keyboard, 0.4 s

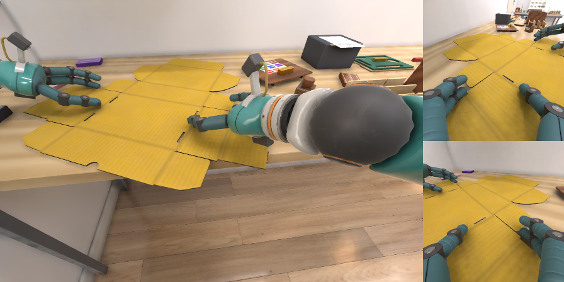R 11 202 298, -51 43 74, 82 0 57, 90, tips 0 -54 146, 12 52 147, -12 54 146. L -287 203 387, 81 44 39, 42 2 -91, 91, tips 0 54 146, 12 -53 147, -12 -55 146. Base. Head -8 44. Camera 1023, 0 69 72, 100 0 0

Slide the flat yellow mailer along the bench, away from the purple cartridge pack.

R> d12 f1 w20 q11 x1 L> d6 f1 s38 q11 x1 middle 0 2 0
